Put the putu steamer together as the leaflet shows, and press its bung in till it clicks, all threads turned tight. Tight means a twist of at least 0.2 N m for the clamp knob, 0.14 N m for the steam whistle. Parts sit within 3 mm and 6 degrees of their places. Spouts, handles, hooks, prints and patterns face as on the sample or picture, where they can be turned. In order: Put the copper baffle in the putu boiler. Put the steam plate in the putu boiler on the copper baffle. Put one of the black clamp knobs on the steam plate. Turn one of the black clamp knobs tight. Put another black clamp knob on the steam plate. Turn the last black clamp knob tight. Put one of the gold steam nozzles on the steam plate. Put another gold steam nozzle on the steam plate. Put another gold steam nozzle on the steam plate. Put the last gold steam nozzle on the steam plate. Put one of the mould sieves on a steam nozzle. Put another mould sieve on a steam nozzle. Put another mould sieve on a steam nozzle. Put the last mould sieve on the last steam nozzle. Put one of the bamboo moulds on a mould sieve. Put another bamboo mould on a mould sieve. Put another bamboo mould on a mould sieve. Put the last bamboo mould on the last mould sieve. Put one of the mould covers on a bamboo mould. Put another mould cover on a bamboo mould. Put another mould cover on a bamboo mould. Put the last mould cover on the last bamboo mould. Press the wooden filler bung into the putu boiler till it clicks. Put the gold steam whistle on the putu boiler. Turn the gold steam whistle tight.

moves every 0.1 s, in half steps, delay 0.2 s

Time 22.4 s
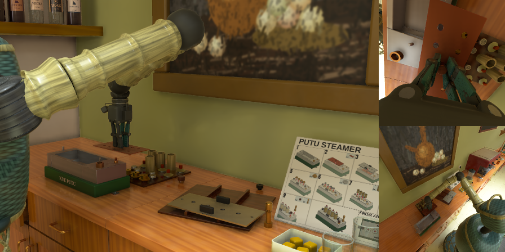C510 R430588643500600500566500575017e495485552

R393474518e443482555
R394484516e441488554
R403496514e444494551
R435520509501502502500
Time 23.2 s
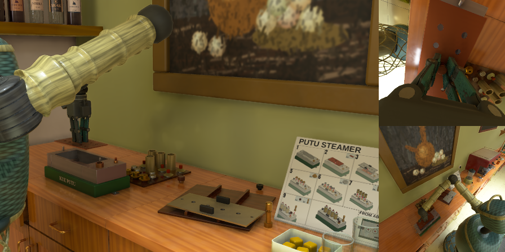C510 R392587649500600500567500574017e473481574

R498506499
R498504499e503508503
R500502500
hold
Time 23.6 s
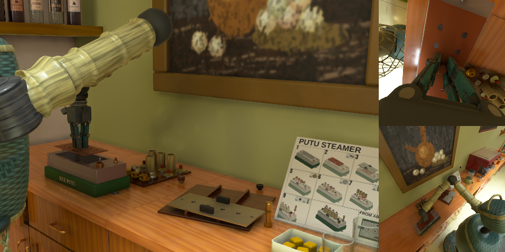C510 R392592649500600500567500574017e472483575

hold
hold
R499506504
R497518510
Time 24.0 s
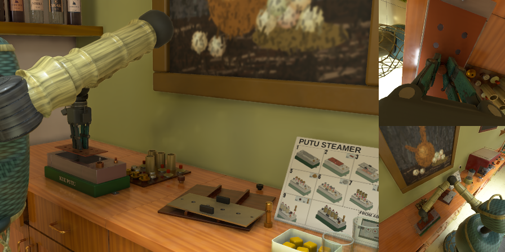C510 R392592649500600500567500574017e473484575

R496526507
R499528504
R500530500e500520508
R500530500500502500500e502522509
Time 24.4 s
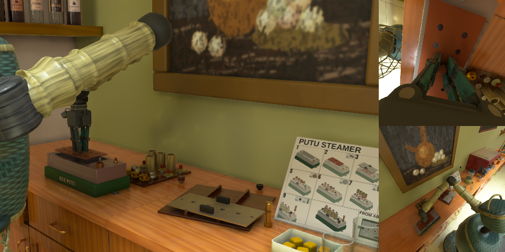C510 R391596650500600500567500574017e471486577

R500530500
R500528500
R499526498
R499520498
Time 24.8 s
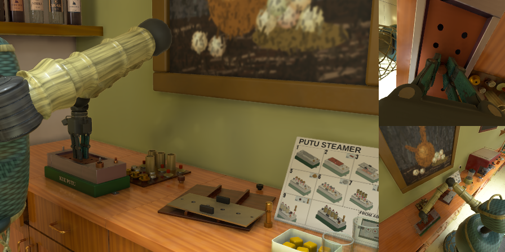C510 R392604651500600500568500573017e471490580

R500516500
R500510500e501510502
R500506500e504510501
hold
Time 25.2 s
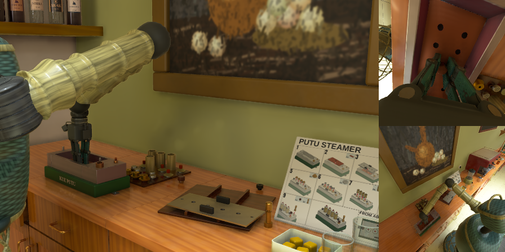C510 R392609651500600500568500573017e470493581

hold
hold
R500498500
hold
hold
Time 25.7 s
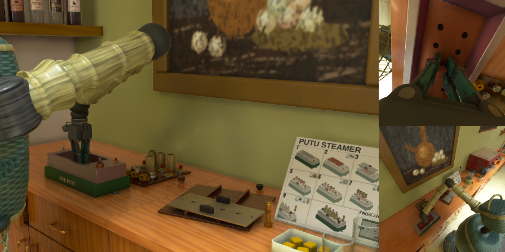C510 R392609651500600500568500573017e471493581

hold
R500496500
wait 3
R498500499500500500519
hold
hold
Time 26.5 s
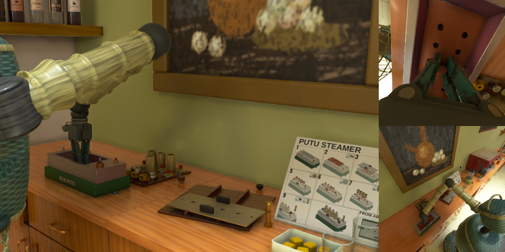C510 R392609651500600500568500573017e471493581

hold
hold
hold
R501490498
R501478498
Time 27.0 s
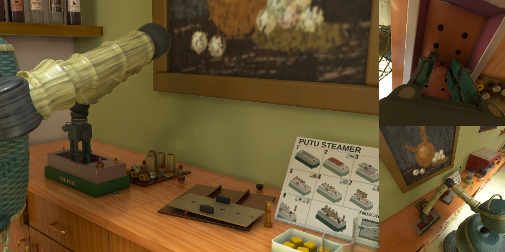C510 R392609651500600500568500573036e471493581

R500452500e506476485
R503430497e511466476
R521422483e524456459
R541434464500500500492e541458443
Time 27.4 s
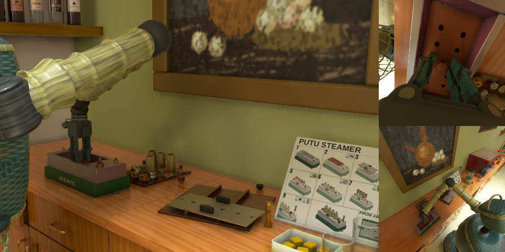C510 R392604650500600500568500573036e471490580

R565464445500498500500e556472433
R581492433500496500500e565486425
R586506430e565494423
R584508428498498499500e564496418
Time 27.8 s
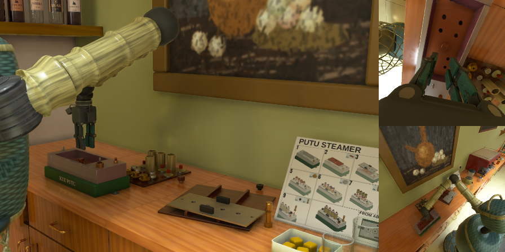C510 R400591643500600501568500574028e480482568

R584508428498496499500e563498414
R584508428e560500411
R586506428500498500500e555500407
R586508430500496500500e549500406
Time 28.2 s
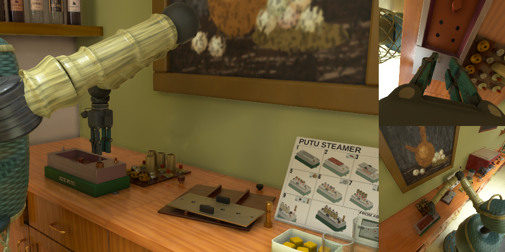C510 R419592628500600501566500575028e494481550

R584508430498496499500e548506403
R584506430e544510400
R586508428498498499500e539510397
R584508428498496499500e535512396
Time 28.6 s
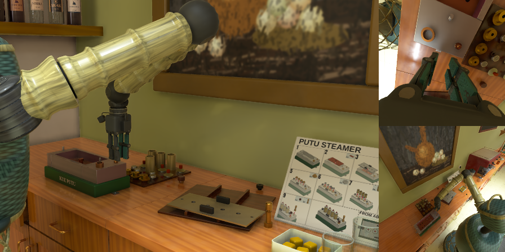C510 R438594613499600501564500577028e506482529

R584506430e531514395
R584506430501498498500e527518389
R586506430501498498500e521520387
R586508428498496499500e513520392
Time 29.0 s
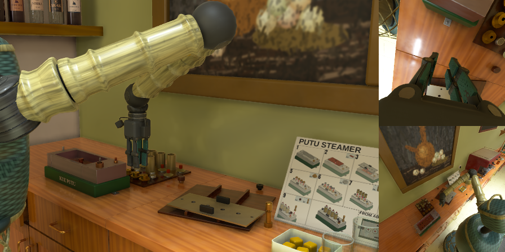C510 R458595597499600500562500578028e515485505

R584506430498496499500e509522394
R583506432e505524393
R586506430499498498500e500526394
R586506430499496498500e497532398
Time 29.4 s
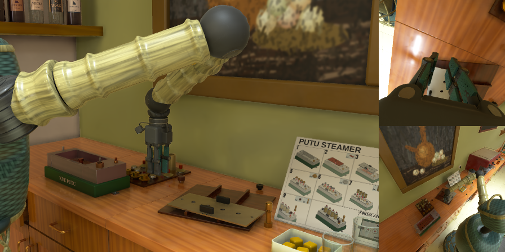C510 R477597582499600501560500580028e519490480

R586506430
R586508430498498499500
R583508432500496500500e484536406
R578512435e484538417
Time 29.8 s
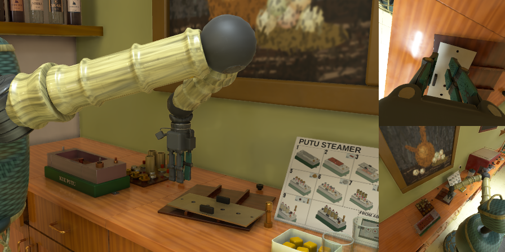C510 R496598567499600501559500581028e519497457

R557526453499498498500e491530450
R534536476e499520481
R514534494
R501524502
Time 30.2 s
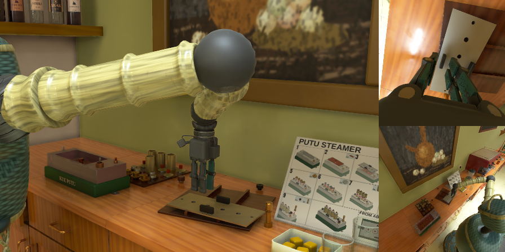C510 R512602553499600501557500582028e516504440

R498514501
R498510499
R500508500
R499506502
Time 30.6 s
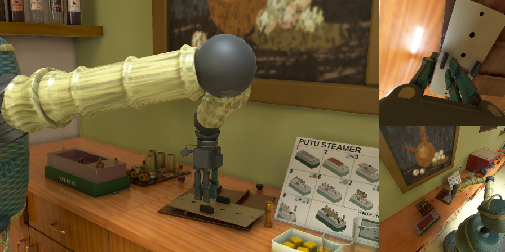C510 R514608553500600500557500582028e517506441

hold
hold
hold
R501512504
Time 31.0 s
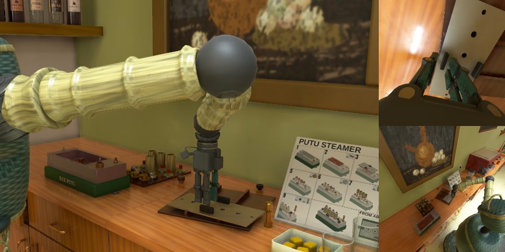C510 R514609553500600500557500582028e517506441

R501524511
R499538510
R498542508e509514519
R499536504
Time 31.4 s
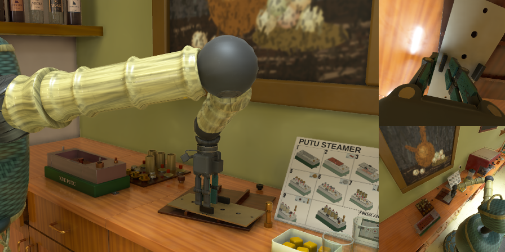C510 R514613554500600500557500582028e518506443

R500526500
hold
R498508499500500500472
hold
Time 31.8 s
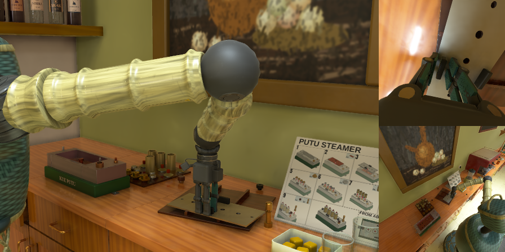C510 R514619554500600500557500582028e519508447

hold
hold
hold
hold
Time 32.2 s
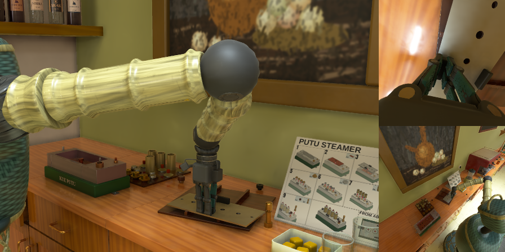C510 R514619554501600500557500582011e519508447

R500496500
R500480500
R499452502
R496424505
R484404512e488476482
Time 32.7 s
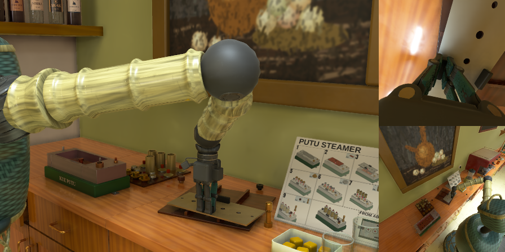C510 R514617554499600500557501582011e519508446

R469402522501502498500e491472493
R448420537
R430444551500502500500
R417466560e508460569
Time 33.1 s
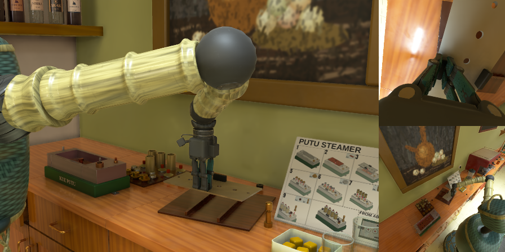C510 R510599557500600500558500582011e517502444

R412482563502502501500e509468579
R410492562502502501500e509470588
R412492563502504499500e505470593
R412492563
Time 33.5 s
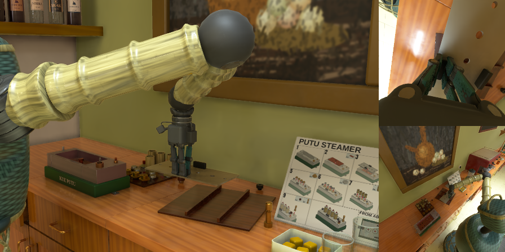C510 R492593570499600499559501581011e518494458

R412490563502502501500
R410490564502502501500e493472602
R412490563e489478601
R412492563502502499500e484478603
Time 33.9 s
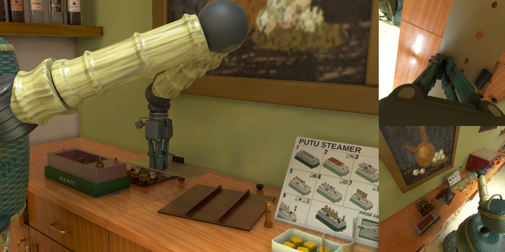C510 R473592583500600499561501579011e518486480

R412490563e478478602
R412490563502502501500e474480603
R412490563502502501500e470482602
R412490563502504501500e466486601
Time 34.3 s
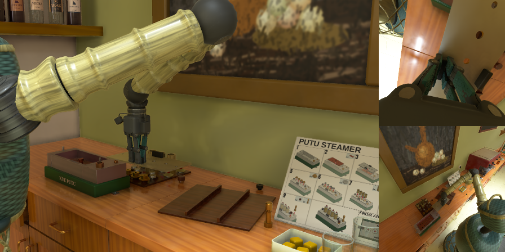C510 R453591596500600499562501579011e514481504

R412492563e461486597
R412492563e454486597
R414490561502502499500e453488593
R414490563e450490592
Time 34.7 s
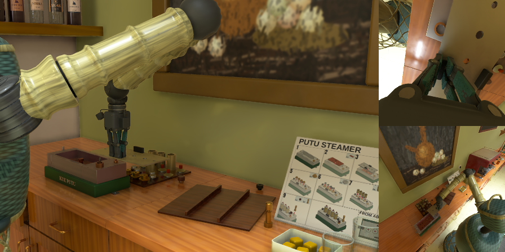C510 R434589609499600499564501577011e506478526

R413492561502502499500e444492588
R412490563e441496585
R412490563502502501500e440496581
R414490561502504501500e439498577
